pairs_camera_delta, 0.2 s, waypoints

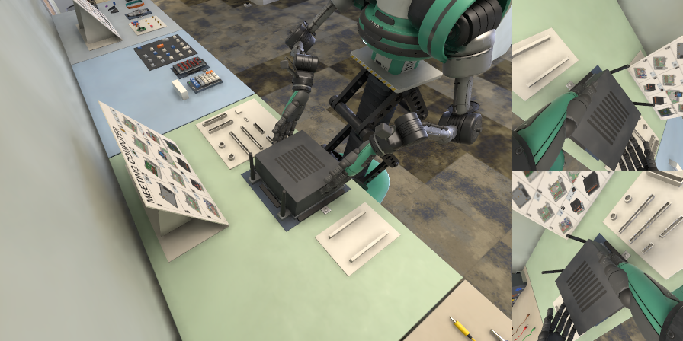R 137 -109 800, 33 89 -31, -65 45 61, 28, tips 56 104 74, 26 142 98, 4 152 103, -18 143 99, -39 123 85. L 193 -40 746, -71 -23 66, 18 -97 -15, 29, tips 55 -104 74, 26 -144 97, 5 -153 102, -18 -146 97, -40 -123 85. Base. Camera 703, -5 -61 -79

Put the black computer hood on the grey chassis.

R: position x=+4 y=+3 z=-4 rotation rx=-1.5 ry=+0.1 rz=-1.5 grip=-14 thumb thumb_x=+0 thumb_y=+0 thumb_z=+0 index index_x=+0 index_y=-3 index_z=+3 middle middle_x=+1 middle_y=-9 middle_z=+9 ring ring_x=+0 ring_y=-2 ring_z=+2 little little_x=-1 little_y=+0 little_z=+0 | L: position x=-3 y=-4 z=+4 rotation rx=+1.9 ry=-0.1 rz=+1.6 grip=-15 thumb thumb_x=+0 thumb_y=+0 thumb_z=+0 index index_x=+0 index_y=+2 index_z=+2 middle middle_x=-1 middle_y=+8 middle_z=+8 ring ring_x=-1 ring_y=+3 ring_z=+3 little little_x=+0 little_y=+0 little_z=+1 | base forward=+0 left=+0 turn_left=+0.0
